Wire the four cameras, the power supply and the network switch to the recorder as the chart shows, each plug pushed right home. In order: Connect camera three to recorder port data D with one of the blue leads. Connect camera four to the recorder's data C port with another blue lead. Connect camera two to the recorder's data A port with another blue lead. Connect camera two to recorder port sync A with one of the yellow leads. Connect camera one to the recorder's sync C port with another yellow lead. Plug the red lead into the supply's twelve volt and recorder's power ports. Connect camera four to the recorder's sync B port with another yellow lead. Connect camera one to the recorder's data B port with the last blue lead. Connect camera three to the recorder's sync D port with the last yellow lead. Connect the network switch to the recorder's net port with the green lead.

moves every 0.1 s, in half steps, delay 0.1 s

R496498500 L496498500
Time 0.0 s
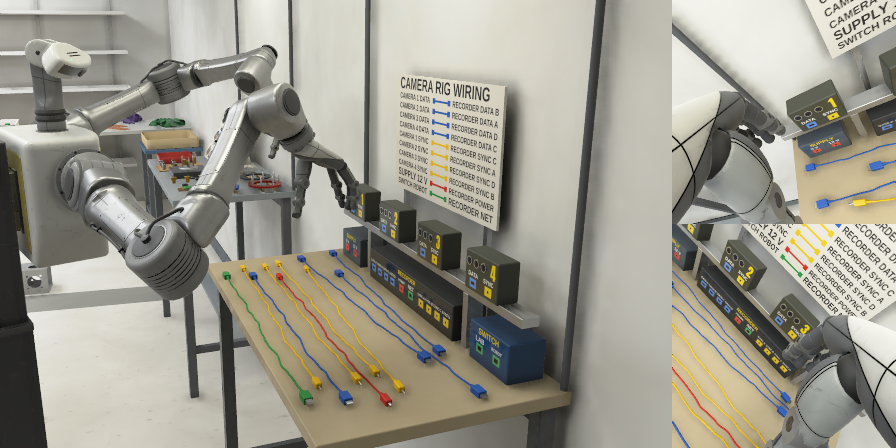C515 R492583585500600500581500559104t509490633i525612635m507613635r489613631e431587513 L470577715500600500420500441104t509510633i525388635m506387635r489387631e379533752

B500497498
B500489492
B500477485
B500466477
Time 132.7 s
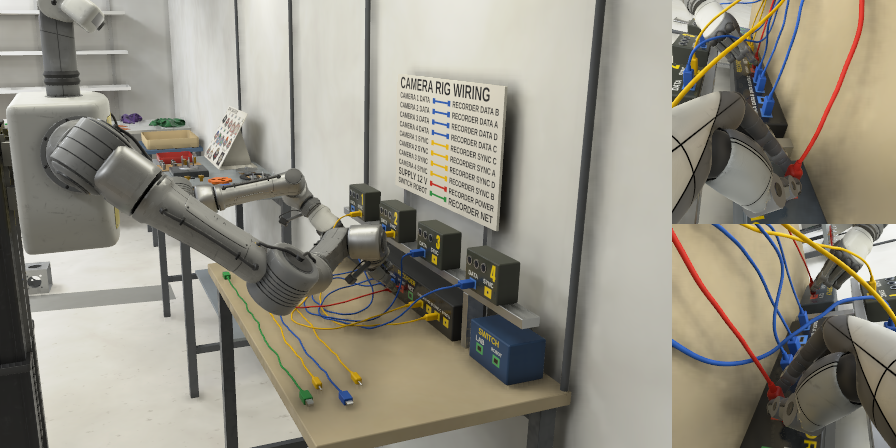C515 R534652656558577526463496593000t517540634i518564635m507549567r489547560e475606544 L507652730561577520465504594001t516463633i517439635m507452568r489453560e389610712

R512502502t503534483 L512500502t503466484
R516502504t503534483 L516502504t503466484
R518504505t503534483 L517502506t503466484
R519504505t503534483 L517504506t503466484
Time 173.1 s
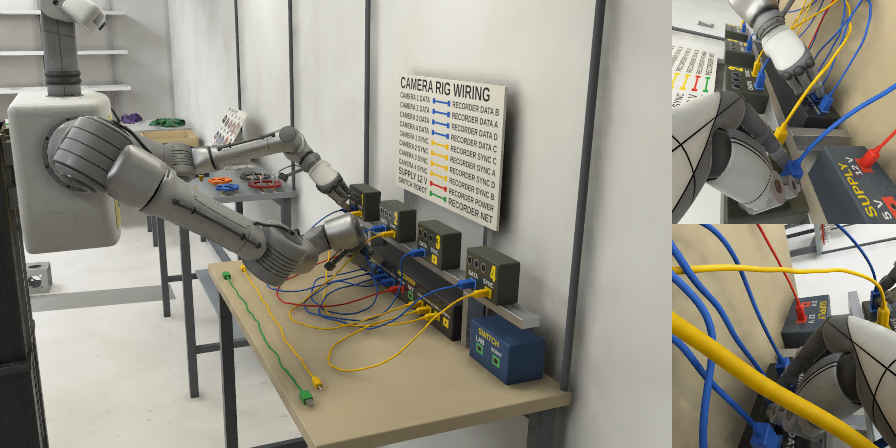C515 R524653689562574528466493594003t516536634i518563635m507548568r489547560e469603572 L506620735560577520465503594003t516462634i517435636m507451568r489453560e385588729

Rt505536483 Lt505463482
Rt505536483 L496498494t504463482
Rt505536483 Lt504463482
R495498496t505536483 Lt504463482
R499498497t505536483 L501498496t504463482
R503498497t503526490i504475489 L505500498t503473489i505527489
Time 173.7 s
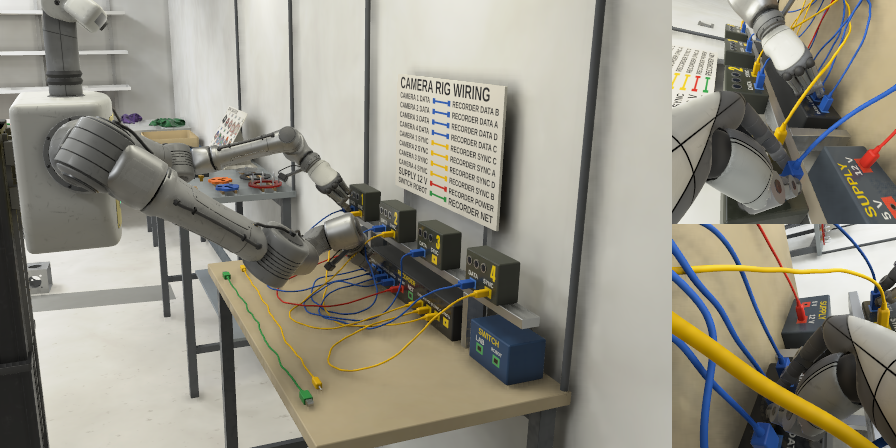C515 R524653689562574528466493594003t516536634i518563635m507548568r489547560e469604571 L506620735560577520465503594003t516462634i517435636m507451568r489453560e385588729

R503500497t501508498i501492498 L505500498t501492498i501508498
R503500497t500499500i501500500 Lt500501500i500499500
Ri501501500
hold
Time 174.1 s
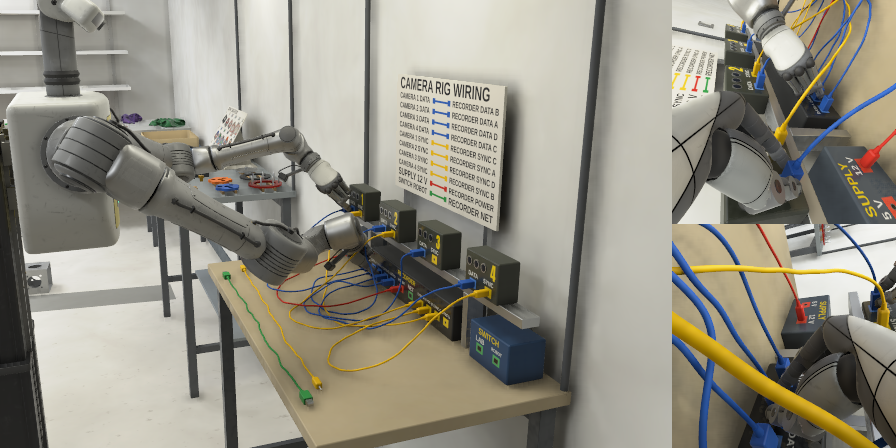C515 R524653689562574528466493594005t516535634i518565636m507548568r489547560e469603572 L506620735560577520465503594005t516463635i517434636m507451568r489453560e386588728

Rt500500499i500500499 Lt500500499i500499500
Rt500497500i500502500 Lt500502500i500497500
Rt499494500i499506500m500500502r500498503 Lt499506499i500493499m500500502r500502503
Rt499493500i499507500m500499508r500499505 Lt499506500i500495500m500502507r500503507
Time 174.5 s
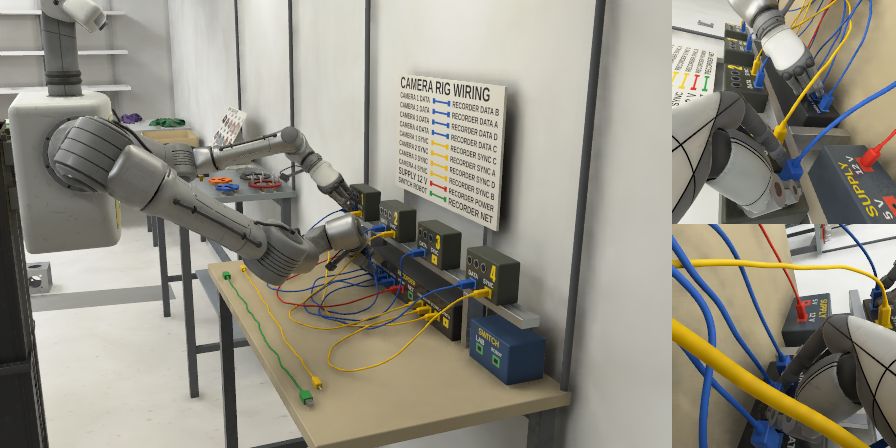C515 R525653689562574528467493594007t516534634i518567635m507548568r489547560e469603572 L507621735560577520465503594009t516466634i517431636m507451568r489453560e386588728

Ri498507500m500500506r500499506 Lt499504500i499499500m500501504r500503507
R497498497t499493501i498507500m500500503r500499506 L497496497500498500500t500501500m500501508r500501506
R489492496499502502500m500498504r500499505 L491494495500496500500t500499500r500500504
R479480492497506501500t499493502i499505501m500498505r500498504 L480492490500494500500i500501500m500500506r500500503
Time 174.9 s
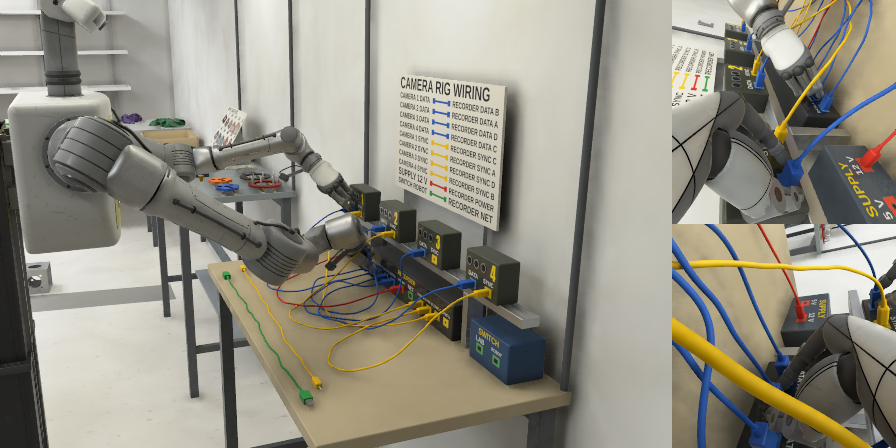C515 R524653689562574527467493594011t516532633i516571634m507548574r489545568e469603572 L507621735560577520464503593014t515471634i516428636m507453576r489457569e385588728

R462462487496512500500i499504501 L463486484503488499500
R448442484496518500500i499500501m500501502 L450480479503482499500
R435428479495522502500t500502500i500496500 L438474472503478499500
R433424474493526502500t501505500i501497500m500501502 L432474470502476501500t500499500i500502500m499500501
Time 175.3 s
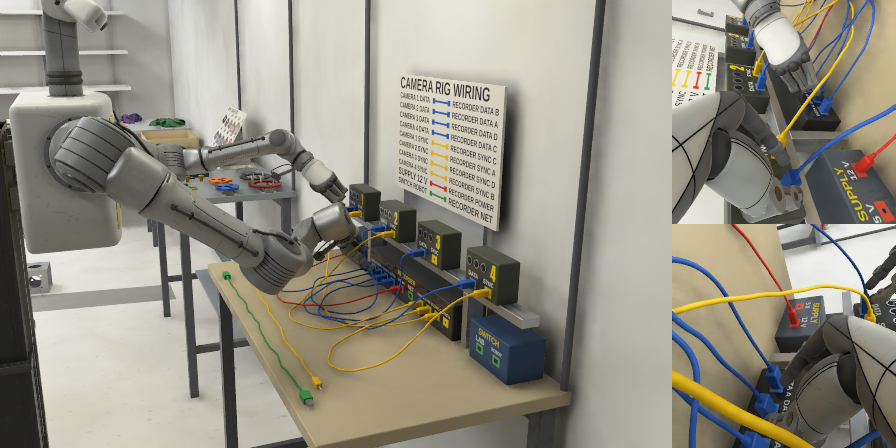C515 R518646686563575521474495597019t514525635i515576636m507546578r489543571e467607569 L500619733558577526457502590013t515470634i516429636m507453579r489457571e377589731

R439434464494528500500t501506499i501494499 L435482468504476501500t500496499i500505499
R449448450496528500500t501507498i501493498m500501501 L442490471502476501500t501486497i502515496m500500498r500500498
R463468430498528499500t501517495i502482495m500501498r500501498 L449502476502476501500t500499500i500502500m500500501r500500501
R476486412501528498500t500499500i500501500m500501500r500500501e501522449 L454510480502474501500t500493498i501507498m500500499r500500499
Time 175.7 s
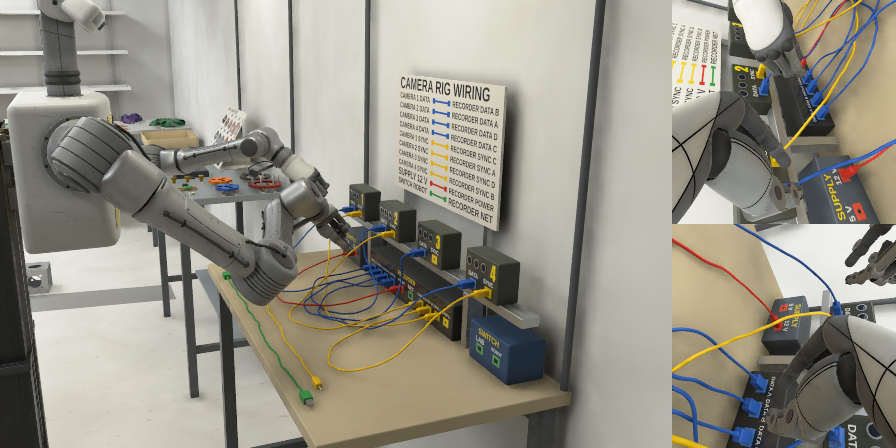C515 R504632677565576505495498600008t516533633i517568634m507547580r489543571e463614564 L485615727551577538440500580000t517462633i517438633m507453579r489457570e360591732

R485500400503528499500t500509498i501492498m500500499r500500499e508518430 L460518482500474500500t499506502i499492502m500500501r500500501
R490506393503528497500t499492503i499508503m500500501r500500501e491530430 L462522481500474500500
R491510391503528497500t500505499i501495499m500500499r500500499e467548436 L463524484500474500500m500500501r500500501
R491510391503528497500t499493502i499507502m500500501r500500501e461548435 L461522485502474501500
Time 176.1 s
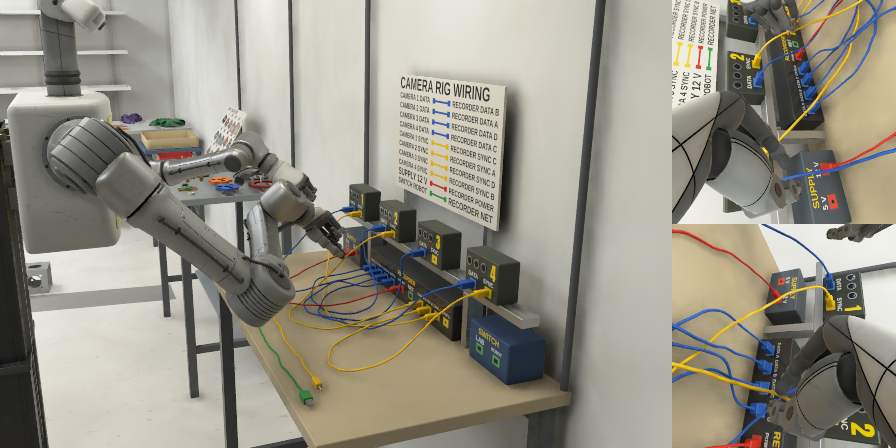C515 R502632658566575495512495599000t517539633i518562633m507547579r489543570e463618553 L478618725544577546427500569006t516466634i517433635m507453580r489457571e354598729

R491510391503528497500 L461522485502474501500t500501500
R491510391503528497500t499494501 L463522484502474501500
R491512391503528497500 L463522484500474500500
R493510390503528497500 L463522484500474500500
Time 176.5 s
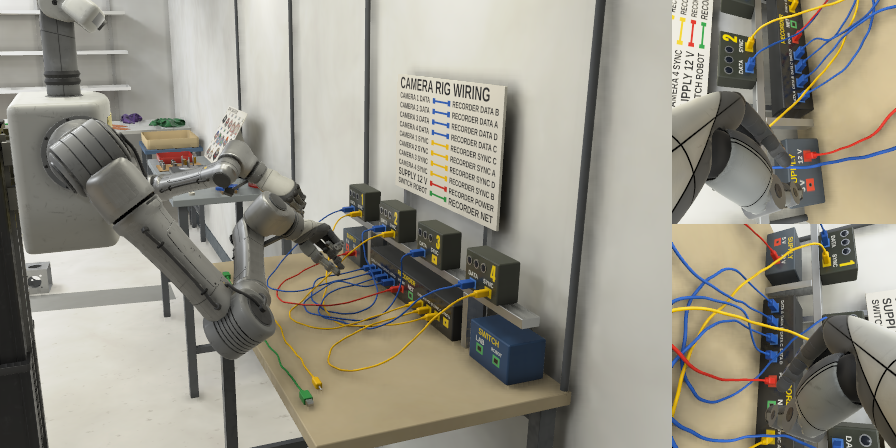C515 R500634636565575486531491595008t516533634i517568635m507547580r489543571e454627538 L469623722535577554416500554009t516468634i517431635m507453580r489457571e350607723

R493510390503528497500 L463524486502474501500
R492510392503528497500e462516432 L463524486502474501500
R492510392503528497500e462512432 L463522486502474501500
R492510392503528497500e458512432 L463522484502474501500
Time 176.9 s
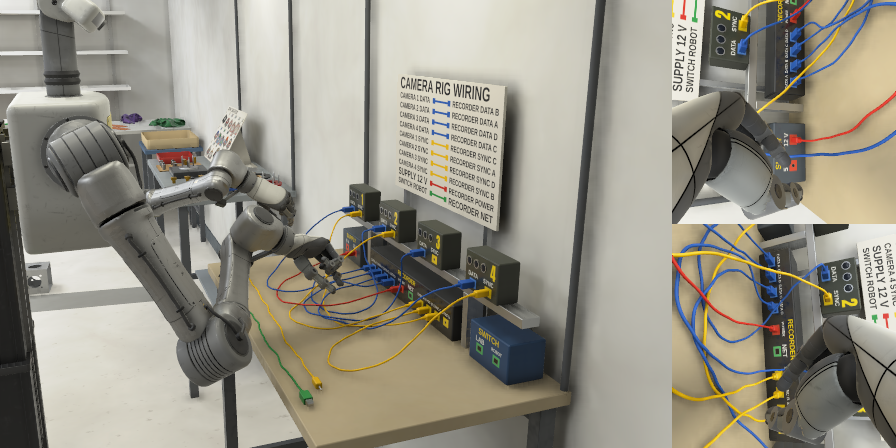C515 R498636613563574476548487587009t516532634i517569635m507547580r489543571e445632523 L461628720524577559407501537009t516468634i517431635m507453580r489457571e346616715

R491512391503528497500e455510433 L463524484502474501500
R491510389503528497500 L463524486502474501500
R493510390503528497500 L463522486499474502500
R492510392503528499500 L465522486499474502500
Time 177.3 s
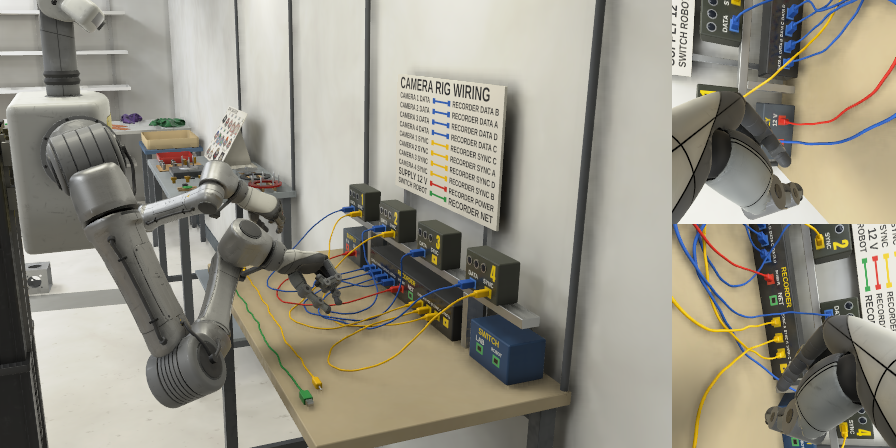C515 R496638587558574466566483574009t516532634i517569635m507547580r489543571e433634505 L452634717512577563401501517009t516468634i517431635m507453580r489457571e343626705

R492512394503528499500 L465524486502474501500
R492512398503528499500e456492442 L464524488502474501500
R492516411499528502500 L465528491502474501500
R490522427495528507500 L465530495501472503500
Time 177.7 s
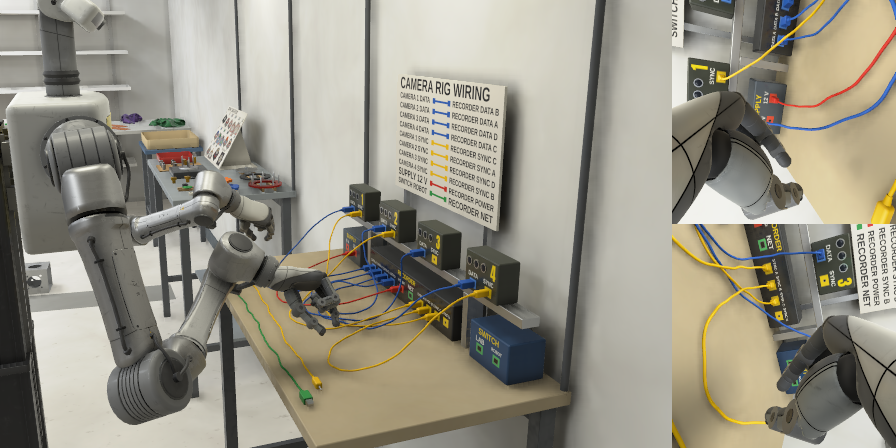C515 R495640568551575459577481561009t516532634i517569635m507547580r489543571e425634495 L445638715501577564400501501009t516468634i517431635m507453580r489457571e341630698

R488526448493530512500 L468534500501472503500
R486530465492530516500 L468536505500472500500
R486530475489528517500 L472534506500474500500
R488524482490522515500 L476530506500478500500
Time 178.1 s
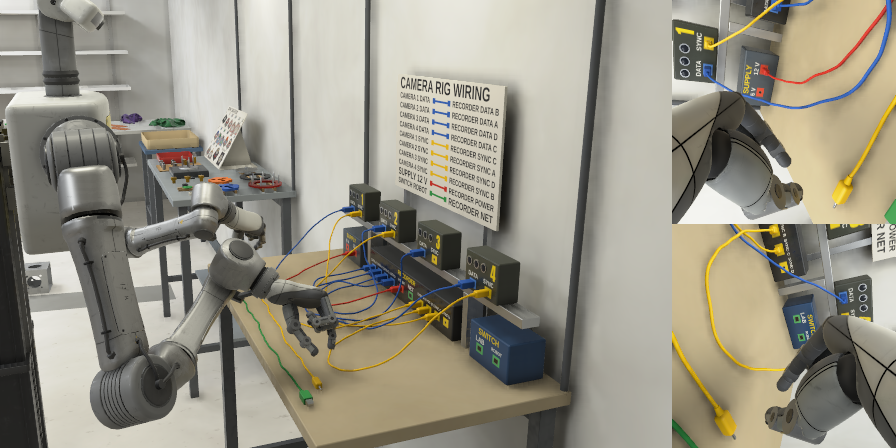C515 R492647555533577446590491542009t516532634i517569635m507547580r489543571e420636497 L437646715487577563402501478009t516468634i517431635m507453580r489457571e339636688

R492518488493516512500 L483520504502484501500
R495510492497510507500 L489512502502490501500
R496504494499506504500
hold
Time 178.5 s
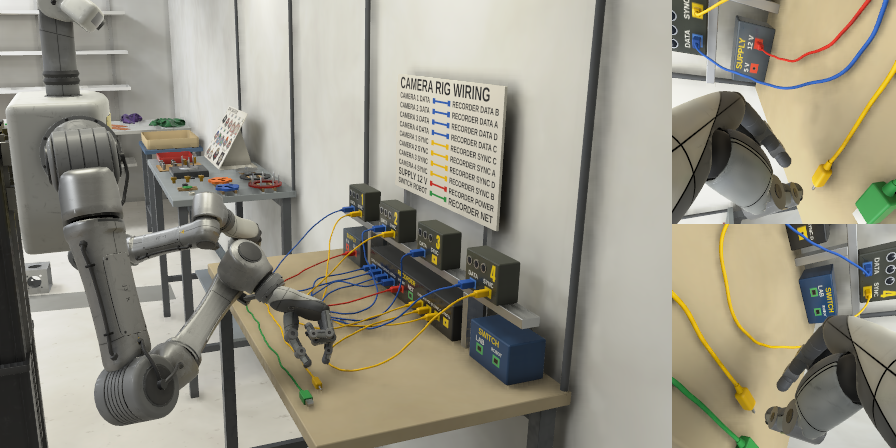C515 R490650552521577440595499532009t516532634i517569635m507547580r489543571e419638501 L434650716480577561405500468009t516468634i517431635m507453580r489457571e338637685

hold
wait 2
R500500500
R499500502
L497500501
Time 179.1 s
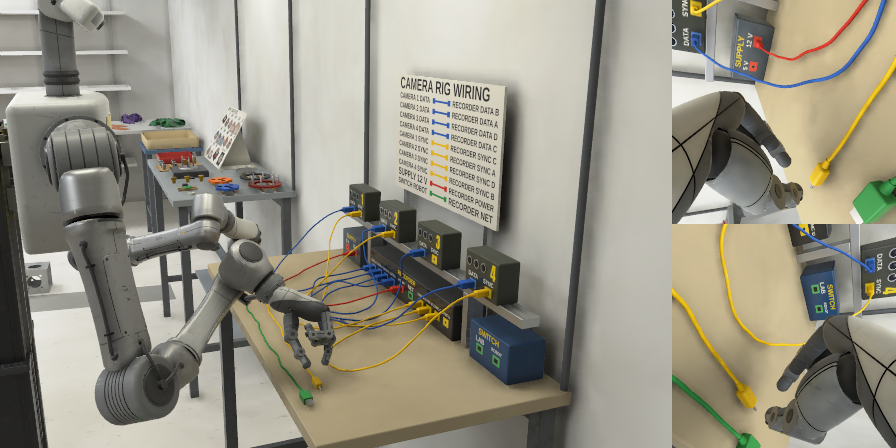C515 R490650552521577439595500532009t516532634i517569635m507547580r489543571e420638501 L434650716480576561405500468009t516468634i517431635m507453580r489457571e338637685

hold
hold
R498500499
R498508499 L499506497
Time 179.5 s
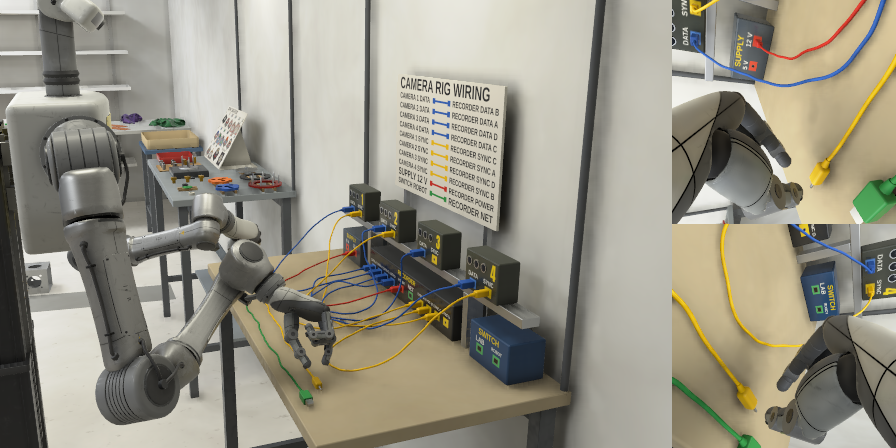C515 R490650552521577439595500532009t516532634i517569635m507547580r489543571e420638501 L434650716480576561405500468009t516468634i517431635m507453580r489457571e338637685

R496518499499498502500 L498516499
R496526499e495498490 L498526499
R496530499 L498530499
R498530499 L498528499
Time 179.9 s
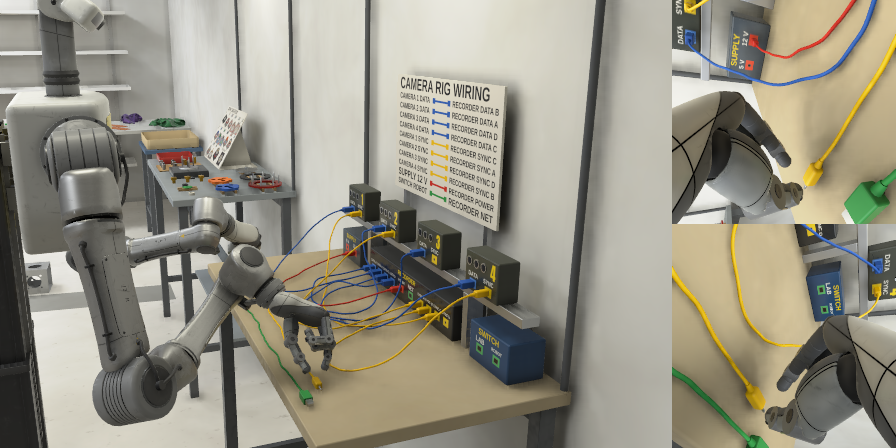C515 R489655553521577439594501533009t516532634i517569635m507547580r489543571e418638500 L434655717480576561405500468009t516468634i517431635m507453580r489457571e337637684

R498524499 L498524499498500499500
R499516497 L498516499
R499510497 L499508497500500500500
hold
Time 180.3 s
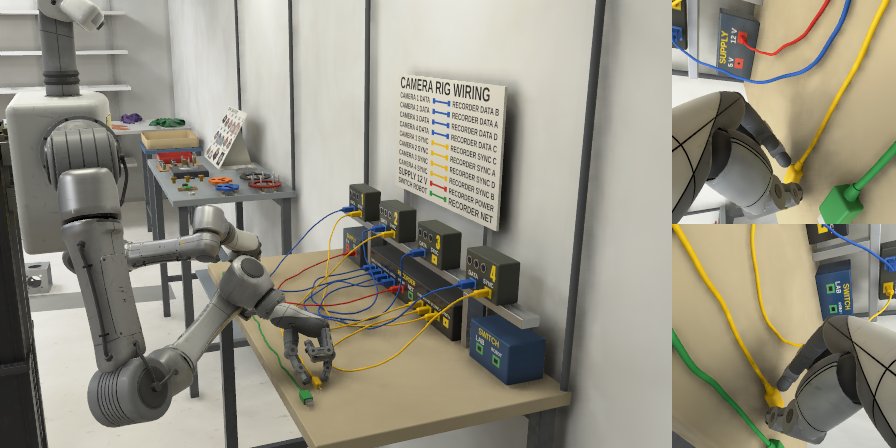C515 R489659552521577439595501533009t516532634i517569635m507547580r489543571e417638499 L434659717480577561405500468009t516468634i517431635m507453580r489457571e336638683

R498500499 L498500499
hold
Rt501503500i500497500 Lt501496500i500503500
Rt501505500i500496500 Lt501495500i500505500
Ri500495500 Lt501495500i500505500
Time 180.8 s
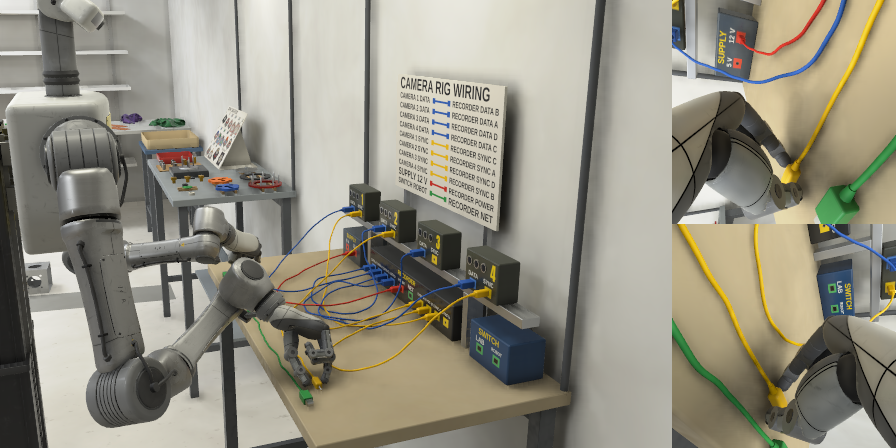C515 R489660552521577439594501533007t516534634i517567635m507547580r489543571e417638499 L434660717479577561405500468007t516466634i517432636m507453580r489457571e336638683

Rt501504500i501495500 Lt501495500i501505500
Rt501504500i501495500 Lt500499500i500501500
Rt500506498i501493498 Lt501487495i502514495m500500498r500500499
Rt502520492i504479491m500500497r500500497 Lt503473489i505527488m500500496r500500497
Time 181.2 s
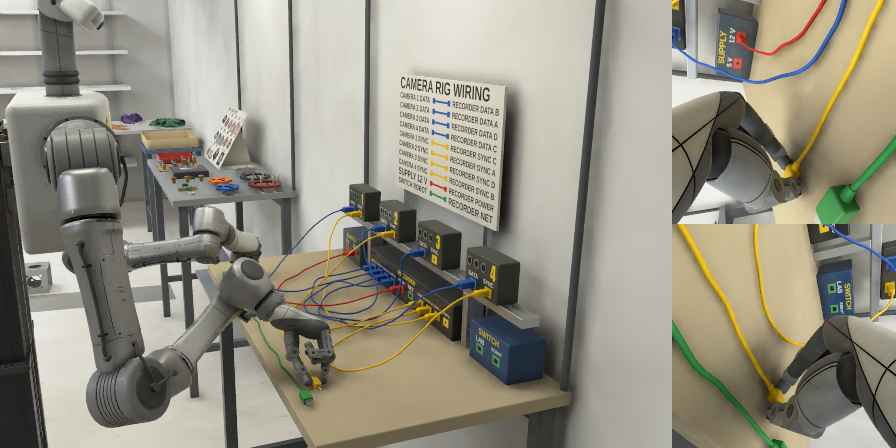C515 R489660552521577439594500533003t516537634i517564636m507547580r489543571e417638499 L434660716480577561405500468002t516463635i517435636m507453580r489457571e336638683

Rt504532485i506468483 Lt504464482i507535481
Rt503527488i505474487m500500496r500500497 Lt504465483m500500497r500500497
Rt503527488i504473486m500500497r500500497 Lt504465483i507535481m500500497r500500497
Rt502520492i504480491m500500497r500500497 Lt504465483m500500497r500500497
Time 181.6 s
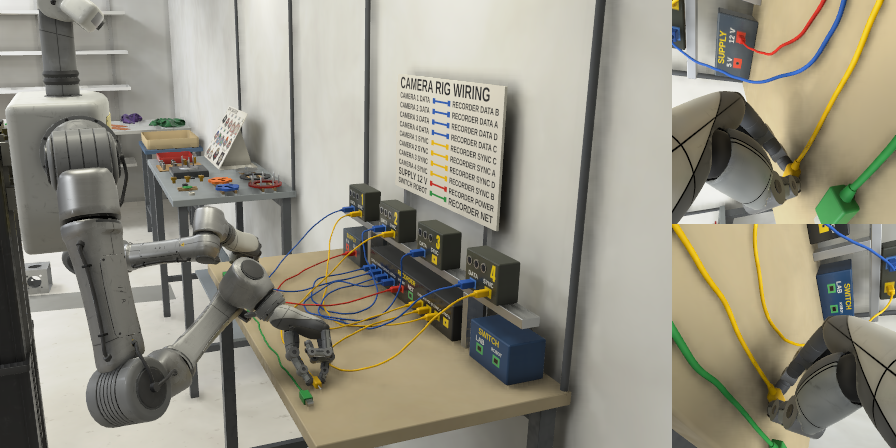C515 R489660552521577439594500533000t517539633i517562635m507547576r489543568e417638499 L434660717479577561405500468000t517461634i517437635m507453576r489457568e336638683

Rt501514495i503485494m500500497r500500497 Lt504465483m500500497r500500497
Rt501514495m500500497r500501497 Lt504465483m500500497r500499497
Rt502518493i501481492m500500497r500501497 Lt504465483m500500497r500499497
Rt502516494i502483493m500500497r500501497 Lt504465483m500500497r500499497
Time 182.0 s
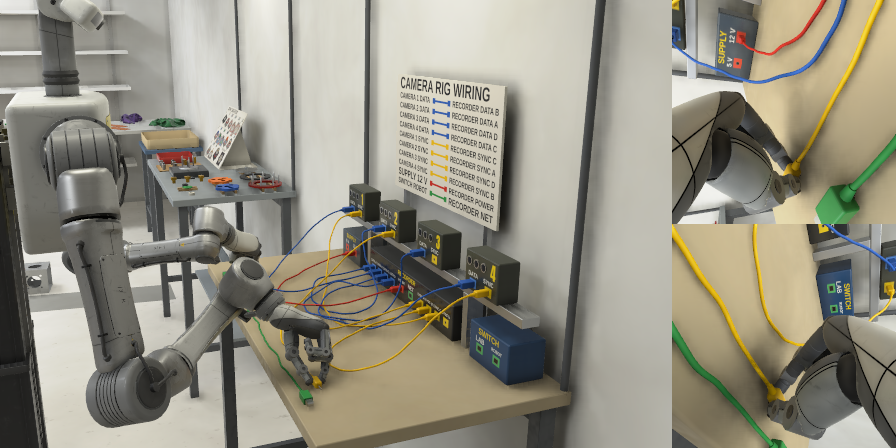C515 R489660552521577439594500533001t517538633i518563635m507548573r489544564e417638499 L434660717480577561405500468000t517461634i518437635m507453572r489456564e336638683

R498494499t502515495i502485494m500500497r500501497 L499494497t504465483m500500497r500499498
R498484499500498500500t501515495m500500497 L498484499500502500500t504465483m500499497r500499498
R502468501500494500500t502515495m500501497r500501499 L500466500500506500500t504465483r500499499
R506452502500490500500 L506446500500510500500t504465483r500499499
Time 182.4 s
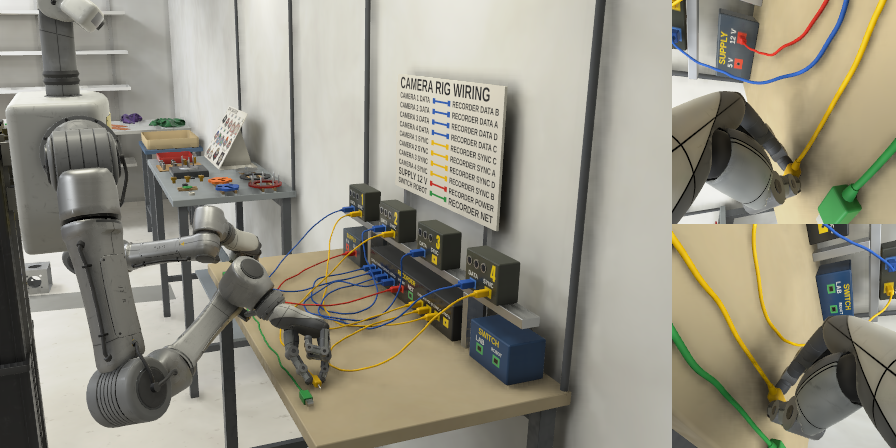C515 R489659552521577439594501533001t517538633i517563635m507548569r489545561e417638499 L434658716480577561405500469000t517461634i518437635m507452569r489455561e336638683

R517440506500484500500e538486491 L518430498500516500500t504465483
R529434513500478500500e551480490 L530418499500522500500t504465483
R541434520500472500500e559476491 L545414494500528500500t504465483
R549442528500468500500t502519493i503481492r500501500e561472492 L559416486500530500500t504465483
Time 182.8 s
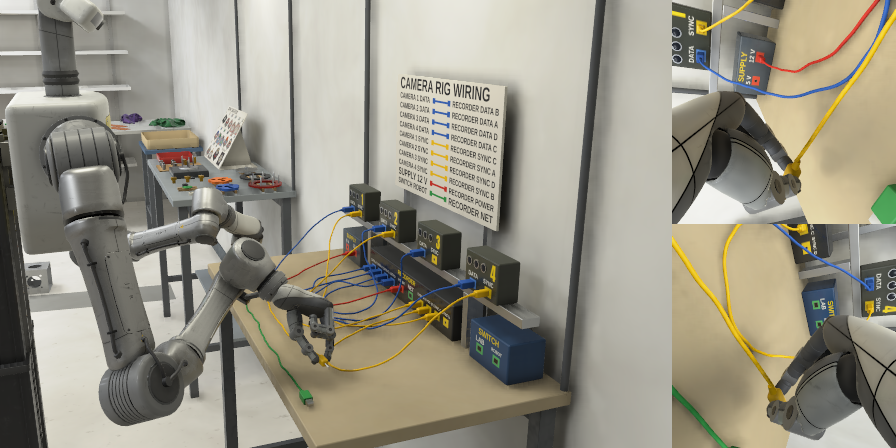C515 R493647554528577442590501544001t517538633i517563635m507549567r489546560e424635498 L438645716487577563402500480000t517461634i518437635m507452568r489454560e340635690

R553450534500466500500t503523491i504478490 L568424475500532500500t504465483
R555458536500466500500t503526489i505475488 L573434462498534499500t504465483
R550462537503464499500t504529487i506472486 L575446450498534499500t505465483
R545466539503464499500t504533485i506469484 L576456442498534499500t505465483
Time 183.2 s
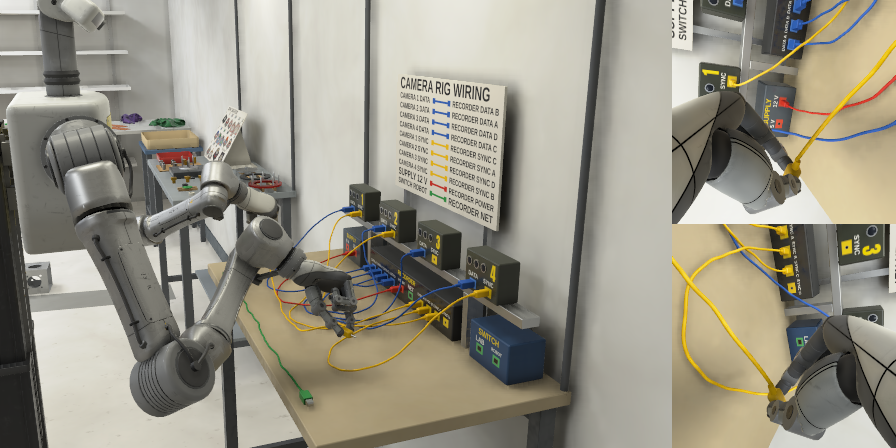C515 R506636563542576451575501566001t517538633i517562635m507549567r489547560e439628496 L454628710503577564400500506000t517461634i518437635m507452568r489454560e357630700

R542468540503464499500t505534484i507467483 L575466433498534499500t505465483
R541468539502464501500t505534484 L573474427499534497500t505465483
R536466540502464501500t505533483 L573482423499534497500t505465483
R532464538502466501500t504533484i507467482 L572484420498534499500t505465483
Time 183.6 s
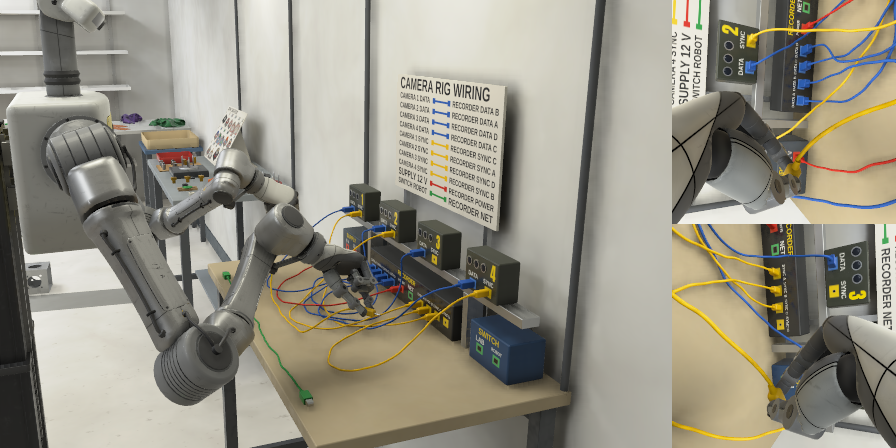C515 R515630571552576462558501581000t517539633i517562635m507549567r489547560e446623495 L469622698517577562404500527000t517461634i518437635m507452568r489454560e369627701

R530468539503466499500t504533484 L570488418498534499500t505465483
R529474537503464499500t504533484i507466482 L567492415498534499500t505465483
R527480536502464501500t504533484 L566494414498534499500t505465483
R525486535502464501500t504533484 L566494414499534497500t505465483
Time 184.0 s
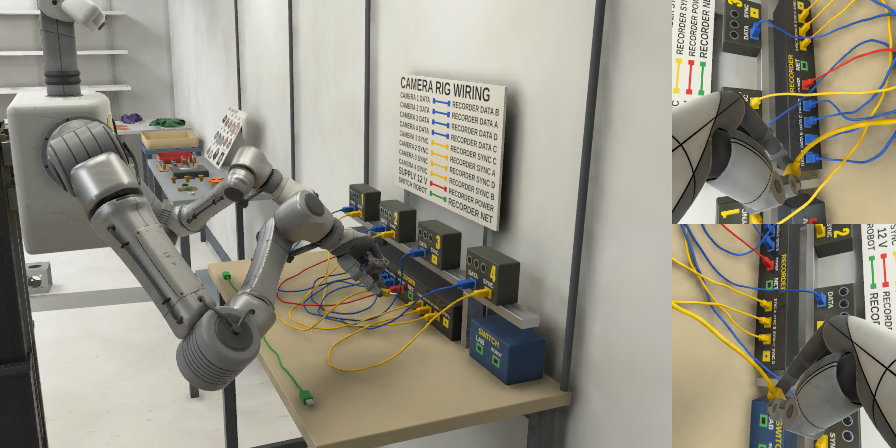C515 R523623580561576478533501594000t517539633i517563635m507549567r489547560e456613493 L487619679532577555414499551000t517461634i518437635m507452568r489454560e386624698

R522496537502464501500t504533484 L564496411499534497500t505465483
R522506538502464501500t504533484 L562498411498536499500t505465483
R520516536502466501500t504533484 L561498414498536499500t505465483
R521522534502466501500t504533484 L560498418496534499500t505465483
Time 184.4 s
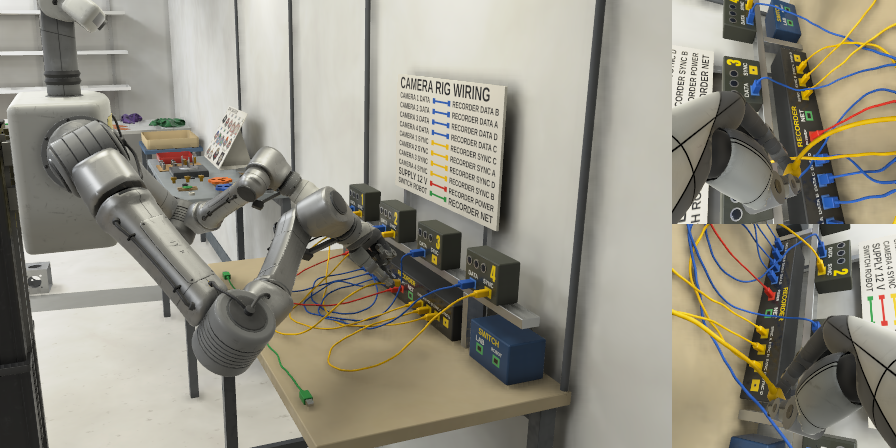C515 R528623589564577494509501600000t517539633i517563635m507549567r489547560e462607491 L501619660545577546429499571000t517461634i518437635m507452568r489454560e399620694

R524532531502468501500t504533484 L553500424496530499500t505465483
R530540527502472501500t504533484 L546500436498528499500t505465483
R534550524504476501500t504533484 L537500450498526499500t505465483
R538558519504480501500t504533484 L528498466498522499500t505465483
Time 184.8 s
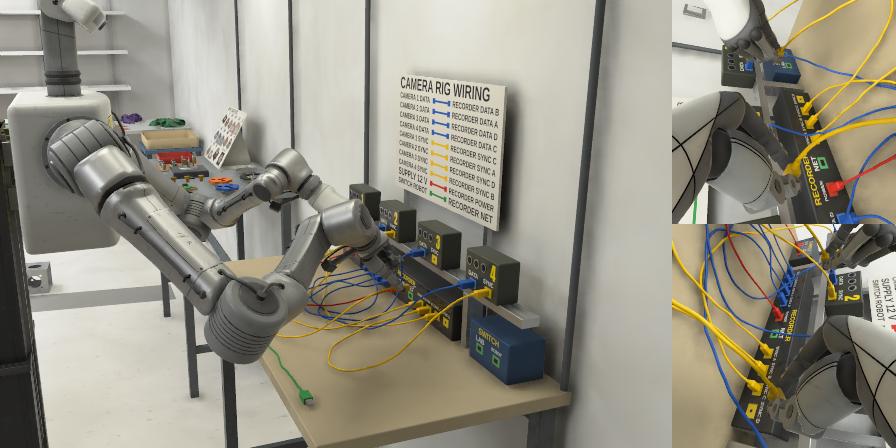C515 R535630596564577508487501599000t517539633i517563635m507549567r489547560e466602493 L513619645553577535446499584000t517461634i518437635m507452568r489454560e409615691

R541564516502482501500t504533484 L520500476498520499500t505465483
R543568517503482499500t504533484 L519500479498518499500t505465483
R541564516504484500500t504533484 L517500483498516499500t505465483
R536558512502486501500t504535483i507465481 L515498484498514499500t505465483
